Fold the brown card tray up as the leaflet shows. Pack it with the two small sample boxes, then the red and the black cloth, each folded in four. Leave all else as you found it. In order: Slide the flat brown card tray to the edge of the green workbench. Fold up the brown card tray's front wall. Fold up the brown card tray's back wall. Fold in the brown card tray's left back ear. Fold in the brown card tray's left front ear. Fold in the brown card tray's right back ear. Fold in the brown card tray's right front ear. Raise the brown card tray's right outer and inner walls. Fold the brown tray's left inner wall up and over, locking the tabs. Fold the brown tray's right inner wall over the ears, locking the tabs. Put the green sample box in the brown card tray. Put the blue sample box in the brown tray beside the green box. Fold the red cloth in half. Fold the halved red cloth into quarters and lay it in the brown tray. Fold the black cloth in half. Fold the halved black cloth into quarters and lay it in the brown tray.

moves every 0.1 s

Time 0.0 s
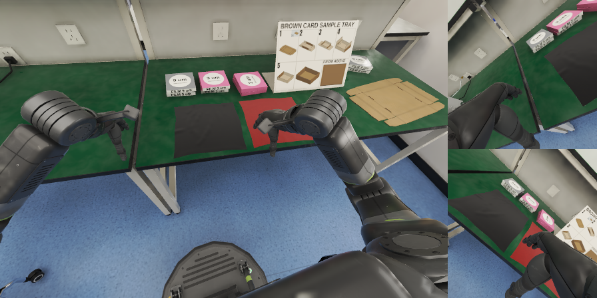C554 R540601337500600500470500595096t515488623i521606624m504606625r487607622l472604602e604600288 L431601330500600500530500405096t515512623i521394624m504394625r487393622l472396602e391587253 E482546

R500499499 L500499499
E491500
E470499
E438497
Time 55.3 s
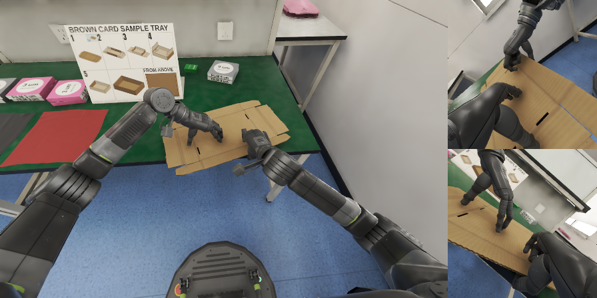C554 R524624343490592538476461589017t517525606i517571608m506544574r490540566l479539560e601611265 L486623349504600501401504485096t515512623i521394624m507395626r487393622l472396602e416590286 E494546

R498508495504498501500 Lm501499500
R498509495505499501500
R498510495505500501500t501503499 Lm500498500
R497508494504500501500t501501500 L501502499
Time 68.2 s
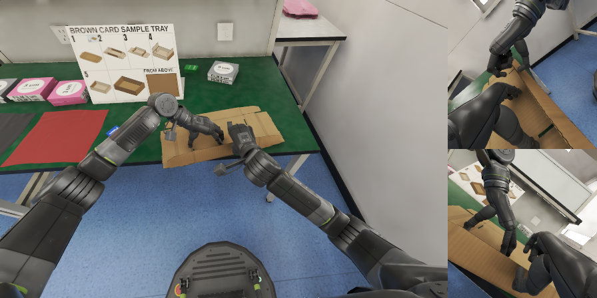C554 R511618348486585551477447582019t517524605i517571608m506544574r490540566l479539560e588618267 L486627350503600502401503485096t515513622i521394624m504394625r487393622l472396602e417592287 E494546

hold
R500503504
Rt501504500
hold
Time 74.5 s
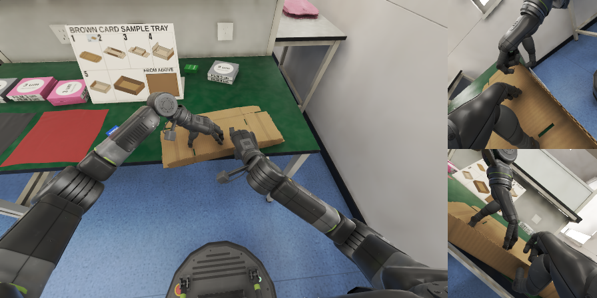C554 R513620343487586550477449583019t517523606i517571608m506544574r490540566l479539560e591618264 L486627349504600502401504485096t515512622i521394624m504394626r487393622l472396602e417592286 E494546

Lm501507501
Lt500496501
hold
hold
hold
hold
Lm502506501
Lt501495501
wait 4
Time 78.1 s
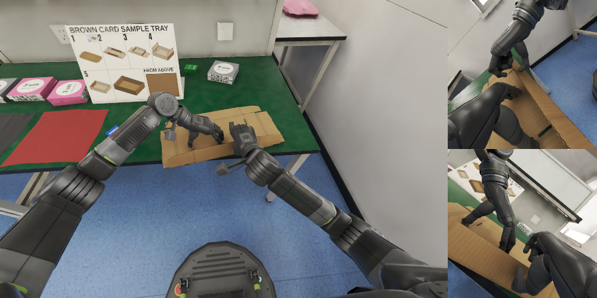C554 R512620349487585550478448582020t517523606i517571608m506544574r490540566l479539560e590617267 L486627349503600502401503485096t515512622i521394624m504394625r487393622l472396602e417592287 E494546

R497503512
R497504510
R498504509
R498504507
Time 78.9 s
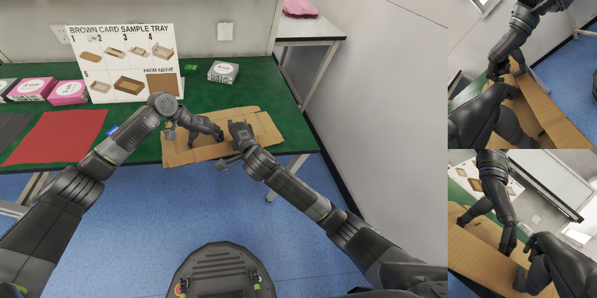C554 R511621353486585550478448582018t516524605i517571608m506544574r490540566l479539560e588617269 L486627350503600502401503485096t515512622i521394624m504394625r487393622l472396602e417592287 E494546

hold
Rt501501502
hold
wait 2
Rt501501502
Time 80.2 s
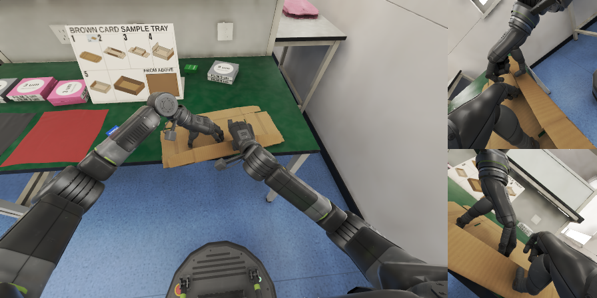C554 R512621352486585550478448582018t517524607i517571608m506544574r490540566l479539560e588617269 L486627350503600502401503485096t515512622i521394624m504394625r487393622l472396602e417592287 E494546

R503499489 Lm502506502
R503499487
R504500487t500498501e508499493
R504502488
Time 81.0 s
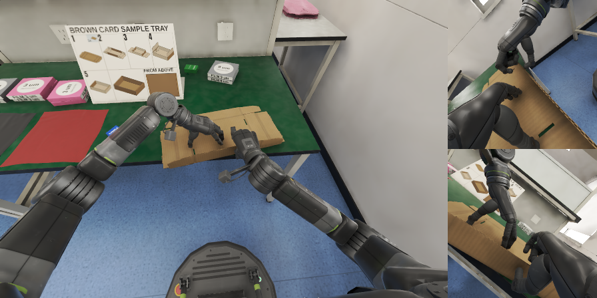C554 R514621344486585550477448582020t518522608i517571608m506544574r490540566l479539560e593618263 L486627349503600502401503485096t515512622i521394624m504394626r487393622l472396602e417592287 E494546

hold
Rt499501499
Lm501506501
hold
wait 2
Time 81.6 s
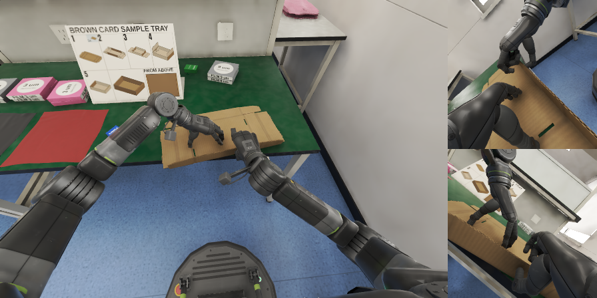C554 R514621343486585550477448582020t517522607i517571608m506544574r490540566l479539560e593618262 L486627349503600502401503485096t515512622i521394624m504394625r487393622l472396602e417592287 E494546

Lt501496501
R500500501
R500500502t500502499
hold
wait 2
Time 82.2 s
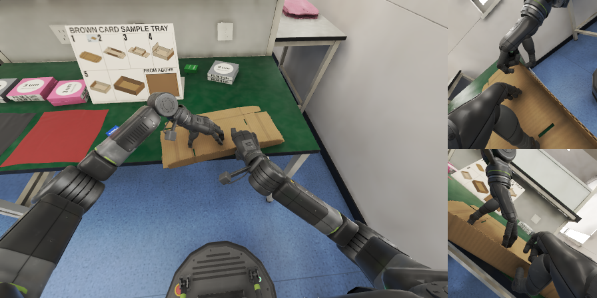C554 R514621343486585550477448582019t517523606i517571608m506544574r490540566l479539560e593618262 L486627349503600502401503485096t515513622i521394624m504394625r487393622l472396602e417592287 E494546

Rt499502500
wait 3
Lm501505502
hold
hold
Rt499502499
hold
hold
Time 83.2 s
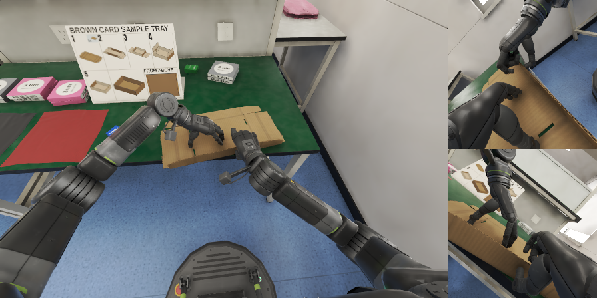C554 R514621343486585550477448582019t516523606i517571608m506544574r490540566l479539560e593618262 L486627349503600502401503485096t515512622i521394624m504394625r487393622l472396602e417592287 E494546

hold
hold
hold
hold
Lt501496501
hold
hold
Rt500501500
hold
hold
hold
hold
hold
hold
Lm502505502
hold
hold
hold
hold
hold
hold
hold
Rt501501500 Lm501505501
hold
hold
hold
Rt500501500
hold
hold
hold
hold
hold
Lt500496501
hold
hold
Lt501495501m501504502
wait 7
Lm502505502
hold
hold
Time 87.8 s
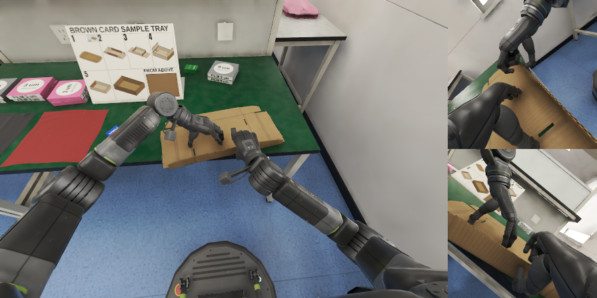C554 R514621343486585550477448582019t517523606i517571608m506544574r490540566l479539560e593618263 L486627349503600502401503485096t515512622i521394624m504393626r487393622l472396602e417592287 E494546

R501500496
R502500492 Lm501505501
R502502491
R502504493t500499500
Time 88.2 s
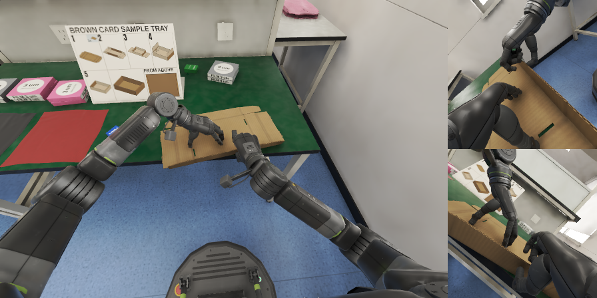C554 R515622340486585550477448582018t517524606i517571608m506544574r490540566l479539560e594618261 L486627349503600502401503485096t515512622i521394624m504393625r487393622l472396602e417592287 E494546

R501505495
R500504496
hold
R500501499
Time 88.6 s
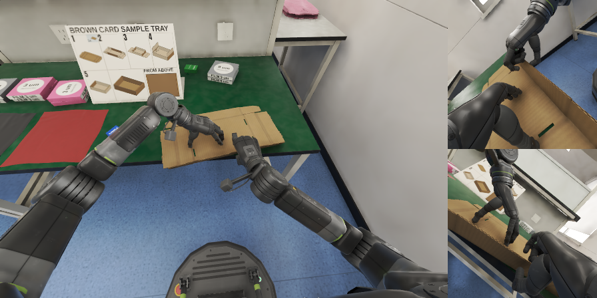C554 R515623339486585550477448582019t517523606i517571608m506544574r490540566l479539560e594618259 L486627349503600502401503485096t515512622i521394624m504393625r487393622l472396602e417592287 E494546

hold
hold
hold
hold
Rm500500501
hold
hold
Lm501506502
Rm500500499
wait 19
Lm501506501
hold
hold
hold
hold
hold
hold
hold
Lm501506502
hold
hold
hold
hold
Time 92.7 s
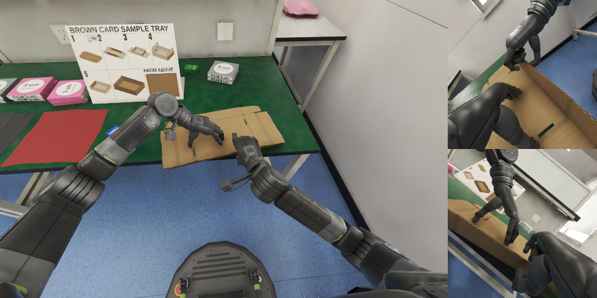C554 R515623339486585550477448582019t517523606i517571608m506544574r490540566l479539560e594618258 L486627349503600502401503485096t515512622i521394624m504394625r487393622l472396602e417592287 E494546

hold
Lm502506502
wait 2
R500500500499500499500t500503500i500497500
R500500499498500499500t500503499i500497499r500500499
R500500498497500499500t501507498i501493497m500500497r500500497l500500498
R501500498497500499500t501507498i501493497l500500497
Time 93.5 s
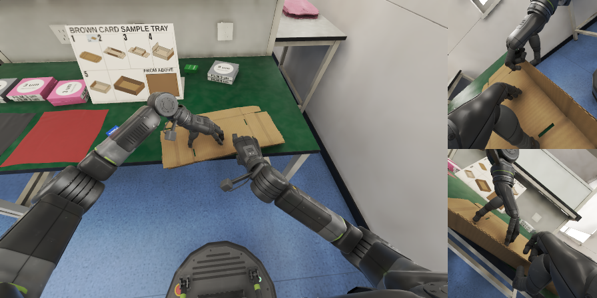C554 R515623338487586548477450583014t517526605i517567607m506544573r490540565l479539559e594618259 L486627349503600502401503485096t515512622i521394624m504394625r487393622l472396602e417592287 E494546

R501500498497500499500t501509497i501491497m500500497r500500497
R501500499497500499500m500500497r500500497l501500497
R501500499497500499500t501507499i501494499m500500497r500500497 Lm501505502
R501499499497500499500t501507499i501494499m500500497r500500497l501501498
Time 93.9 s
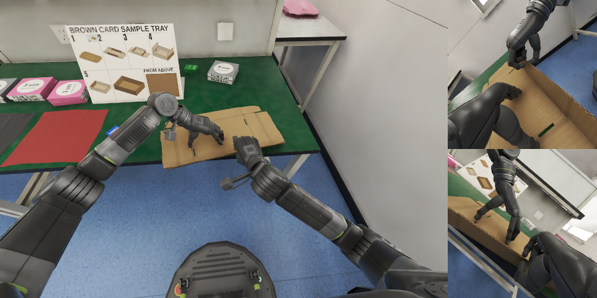C554 R516624338488588545476453585000t518536603i519558604m506544569r490540561l479539555e594618260 L486627349503600502401503485096t515512622i521394624m504394625r487393622l472396602e417592287 E494546

Rt501507498i501494499m500500497r500500497l500500498
Rt500506498i500495499m500500497l500500498
R500500500t498493504i498507505m500500506r500500504l500499504
Rt499496503i499503504m500500508r500501507l500500506
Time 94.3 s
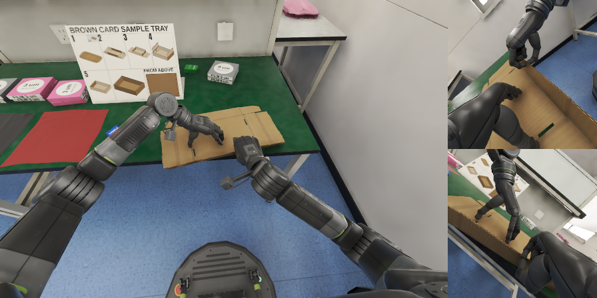C554 R516623337489589544476455586000t518539604i519556605m506543567r490540560l479539554e594617261 L486627349503600502401503485096t515512622i521394624m504394625r487393622l472396602e417592287 E494546

Rt500502500i500498500m500500505r500501504l500500504
Rt501510495i502489494m500500498r500501498l500501499
Rt501512493i502488493m500500497
R499500500t501509495i502491495m500500497l501501498
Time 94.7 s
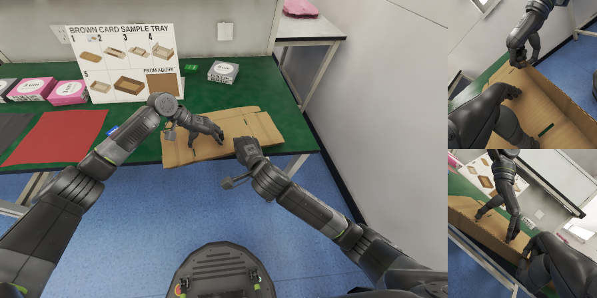C554 R516623337489589544476455586000t518540604i519555606m506543570r490541562l479540557e594617261 L486627349503600502401503485096t515512622i521394624m504394625r487393622l472396602e417592287 E494546

Ri502491496m500500497r500500497l501501498
Rm500500497l500501498
Rt501510495i500491495m500500497r499500497l500500498
Ri499490494m500500497r499501497l500500498
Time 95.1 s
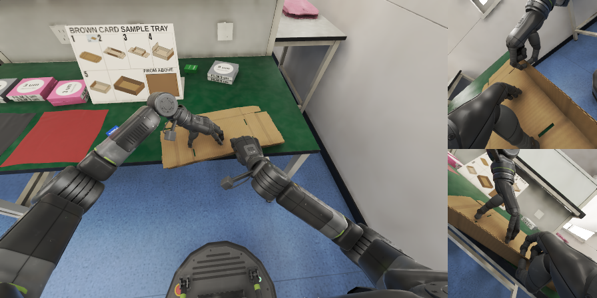C554 R516623337489589544476455586000t519540605i523554607m507543566r490541559l479541554e594617261 L486627349503600502401503485096t515512622i521394624m504394625r487393622l472396602e417592287 E494546

hold
Rt501511494i499489493m500501498r500501498l500501498
hold
hold
Rt503511494m500501499r500502499l500500499
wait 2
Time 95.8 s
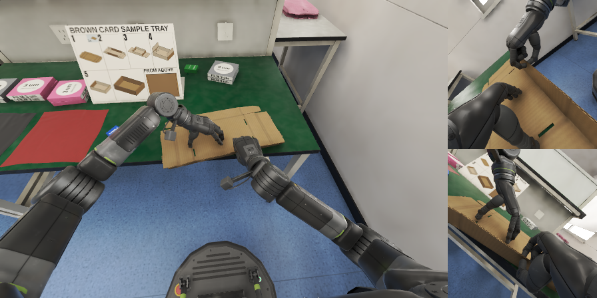C554 R516623337488589544476455586000t517540605i519554607m506545563r490543556l478542551e594618261 L486627349503600502401503485096t515512622i521394624m504394625r487393622l472396602e417592287 E494546

hold
hold
hold
hold
Lm501506501
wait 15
L498507498499497501500m502506502
L498501498499494501500
L498490499499489501500m501506502
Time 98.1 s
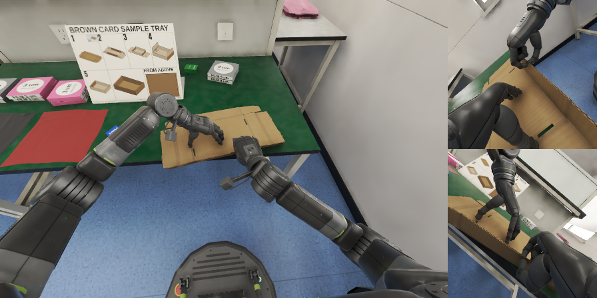C554 R516623337488589544476455586000t517540605i519554607m506545563r490543556l478542551e594618261 L486627349502600502402503482096t515510623i521394624m505393625r487393622l472396602e416592286 E494546

L499481501499486501500
L499477503500484501500t500501501m499500500
L499481503500484500500t500503500m499496499
Rt503511495 L499487503500484500500t499504499m499495498
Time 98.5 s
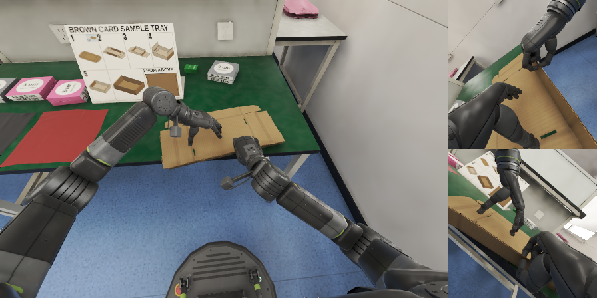C554 R516623337488589544476455586000t517540605i519554607m506545563r490543556l478542551e594617260 L486620350501600501407502463096t516510624i521394624m505397626r487393622l472396602e414590285 E494546

R499501498 L499492504500484500500
R498501497500501500500 L499495505500484501500
R496501495500502500500 L498495506500484501500
R495500495500503500500 L498495507500484500500
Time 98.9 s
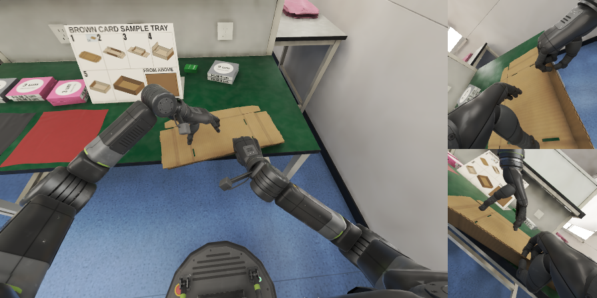C554 R515623336489589544477455586000t517540605i519554607m506545563r490543556l478542551e593618260 L485618352500600501418501443096t515512623i521394624m504394625r487393622l472396602e413590285 E494546

R496500495 L497495507500484500500
R496500495500502500500 L497496508500484500500
R496500495500502500500 L497496509500484501500
R496500495500503500500 L497496510500484500500
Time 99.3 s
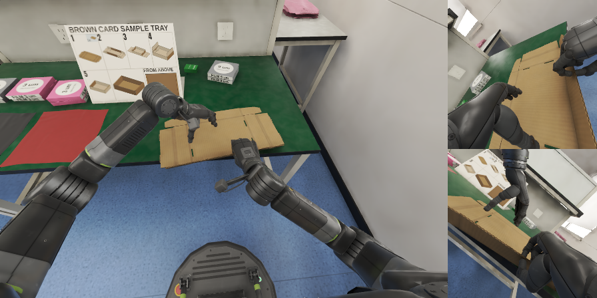C554 R514623334490589544480455587000t517540606i519554607m506545563r490543556l478542551e590620259 L484616355500600501432501427096t515512623i521394624m504394625r487393622l472396602e414590285 E494546

R497500495 L497496510500484500500
R496500495500502500500 L496497511500484501500
R497500495500502500500e495502501 L495497512500484501500
R496500495500503500500e494502501 L495497512499484501500
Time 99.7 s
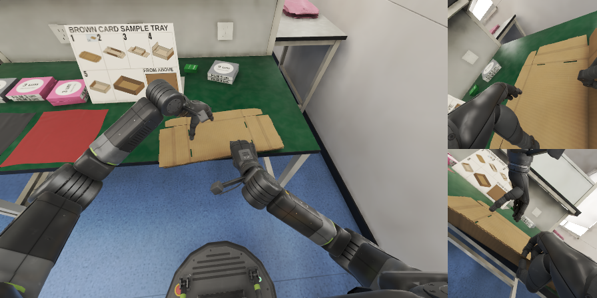C554 R513623333491589544482455587000t517540606i519554607m506545563r490543556l478542551e588621258 L483615360499600501449500414096t515512623i521394624m504394625r487393622l472396602e417590287 E494546

R497500495e494502500 L495498513499484500500
R496500495500502500500 L495498514500484500500
R497500495500502500500 L494498515500484500500
R496500495500502500500 L494497516500484501500
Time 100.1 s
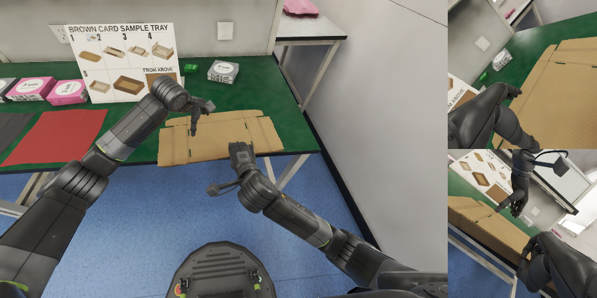C554 R512623331493589545485455588000t518540606i519554607m506545563r490543556l478542551e586622258 L481614365500600499470499405096t515512623i521394624m504394625r487393622l472396602e421589289 E494546

R497500496500503500500 L494498516500484501500
R496500496 L494499516500485501500
R496500495499502500500 L493499517500485501500
R496500495499502500500 L493498519500484500500
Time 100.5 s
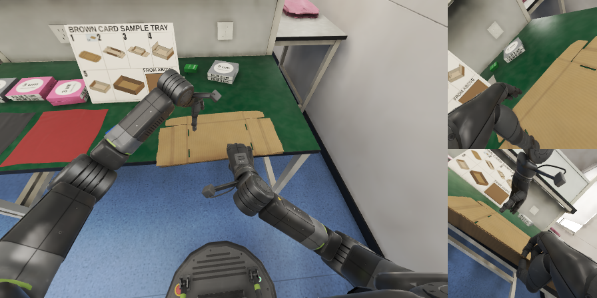C554 R510623330494589545488455588000t518540606i519554607m506545563r490543556l478542551e583623257 L478614372499600498491498400096t515512623i521394624m504394625r487393622l472396602e426587292 E494546

R496500495500502500500 L493498519501484500500
R497500496500502499500 L494499516501487500500
R498500497500502499500 L495499512500491501500
L497499506500495501500
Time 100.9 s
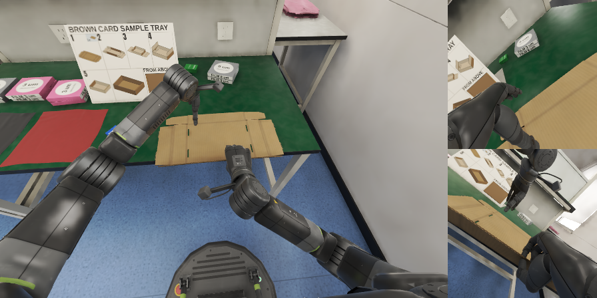C554 R509623328496589545490455589000t518540606i519554607m506545563r490543556l478542551e580625256 L475614379499600498508498400096t515512623i521394624m504394625r487393622l472396602e431584295 E494546

hold
hold
hold
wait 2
Lt501499501
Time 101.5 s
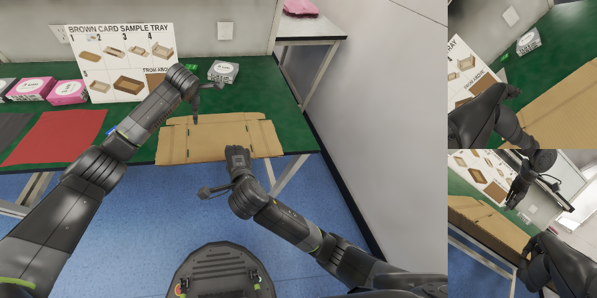C554 R509623328496589545490455589000t518540606i519554607m506545563r490543556l478542551e580625256 L475614380498600499510499401096t515512623i521394624m504394625r487393622l472396602e431584295 E494546

Lt519488503i501493497m500496500r500499500
Lt549459496i503480489m500484497r499491497l499498499
Lt558430478i504472482m500471491r498484493l495492495
Rt504510494i502489492 Lt534414458i505469476m500464482r496471483l491486489
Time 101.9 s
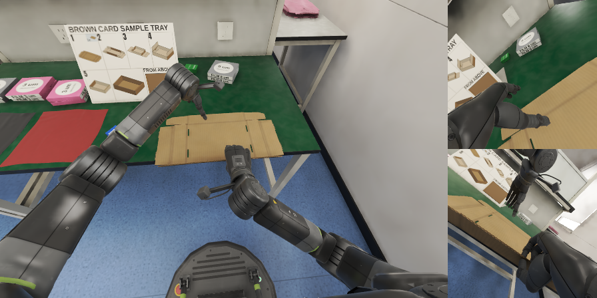C554 R509623328496589545490455589000t518540606i519554607m506545563r490543556l478542551e580625256 L475614380498600499510499401082t564474619i523378616m504376622r487384619l470393601e431584295 E494546

Lt492422455i503479481m500476485l491486487
Li502490489m500488490r497481485
Lt488481486i500498497m500494495l497495493
Li499509507m500501501r499497496l498496495
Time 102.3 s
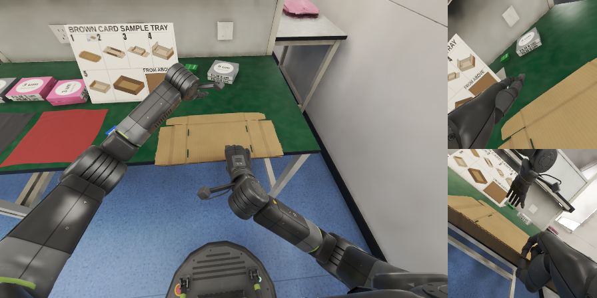C554 R509623328496589545490455589000t519540605i520554607m506545563r490543556l478542551e580625256 L475614380499600498510499401029t560398575i527358598m504351606r483356599l462381590e431584295 E494546

Lt503503502i498532515m500522512r501512508l499500500
Lt501504505i497550510m501547513r503536515l502519510
Lt502505505i498543499m501552504r504553508l506539509
Lt503504503i499526494m500537495r503547497l506542500
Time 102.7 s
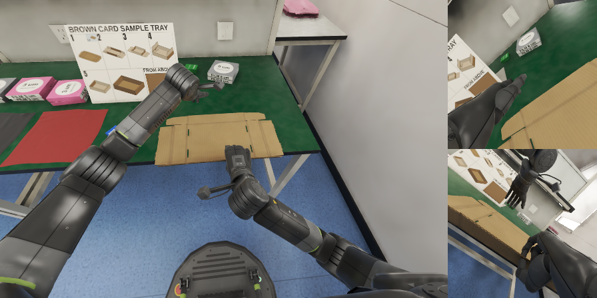C554 R509623328496589545490455589000t519540605i520554607m506545563r490543556l478542551e580625256 L475614379499600499510499401000t563402578i523408611m505396619r485394614l464402600e431584295 E494546

Lt502502501m500518494r501526494l504529492
Lt501501501i500506497m500507497
Lm500504498r500504498l500505497
L500499500
